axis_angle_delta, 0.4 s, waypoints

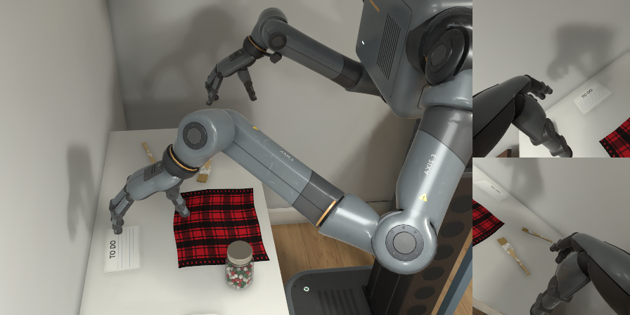R 400 -244 161, 0 0 -100, 100 0 0, 92, tips 17 -13 122, 29 106 124, 6 87 123, -17 93 122. L 590 207 200, 0 0 -100, -100 0 0, 96, tips 17 13 122, 29 -106 123, 6 -107 125, -18 -107 121. Camera 507 854 857, -9 -77 -63, -99 10 1

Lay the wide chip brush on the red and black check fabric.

right position: 0.0 0.0 0.0; gripper: 7.1; middle: 0.0 -4.3 -4.3; ring: 0.3 -5.3 -5.4
left position: 0.0 0.0 0.0
